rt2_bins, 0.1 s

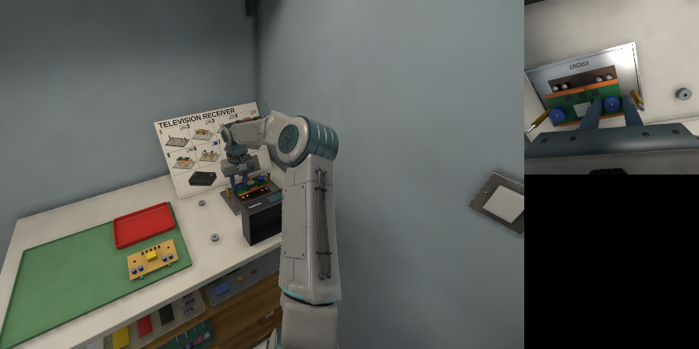R 638 -152 905, 0 -1 -100, 10 99 -1, 34. Base. Camera -1 107 1484, 69 -39 -61, -49 -87 0

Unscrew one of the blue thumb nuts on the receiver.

0 128 128 128 129 128 84 176 128 128 128
